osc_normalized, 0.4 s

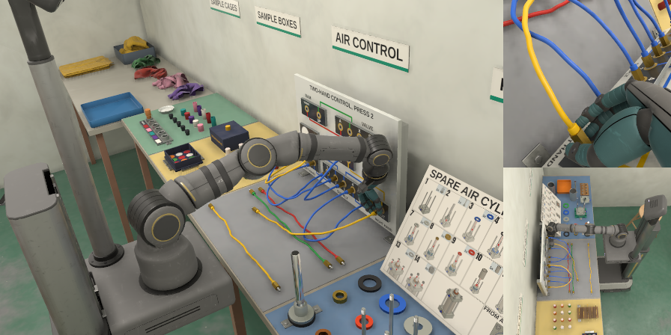R 643 -21 90, 21 -33 -92, -2 94 -34, 18, tips 13 25 104, 18 55 105, 3 56 105. Base. Camera -82 -921 881, 34 81 -48, 89 -44 -12

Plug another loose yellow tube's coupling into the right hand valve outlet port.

[-0.026, 0.002, -0.005, 0.005, -0.362, 0.122, 0.42, 0.004, 0.007, -0.001, 0.000, 0.000, 0.000, 0.003, 0.006, -0.003, 0.000, 0.000, 0.000]
